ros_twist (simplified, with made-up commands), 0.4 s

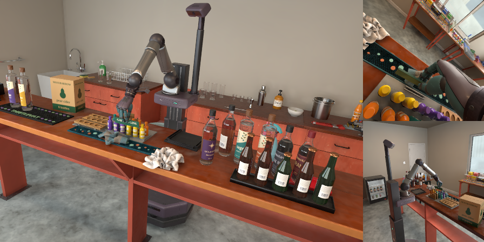R 646 -10 128, -6 -1 -100, 100 -2 -6, 1, tips 15 38 125, 25 53 126, 7 54 126, -10 41 58, -21 40 53. Base. Camera 1827 760 674, -88 -32 -35, -37 92 9

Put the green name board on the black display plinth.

twist: {linear: {x: -0.020, y: 0.289, z: 0.015}, angular: {x: -0.06, y: 0.38, z: -0.11}}
gripper: {position: 0.000}
thumb: {thumb_x: 0.000, thumb_y: 0.000, thumb_z: 0.000}
index: {index_x: 0.000, index_y: 0.000, index_z: 0.000}
middle: {middle_x: 0.000, middle_y: 0.000, middle_z: 0.000}
ring: {ring_x: -0.001, ring_y: 0.002, ring_z: -0.002}
little: {little_x: -0.001, little_y: 0.003, little_z: -0.002}
cmd_vel: {linear: {x: 0.000, y: 0.000}, angular: {z: 0.000}}
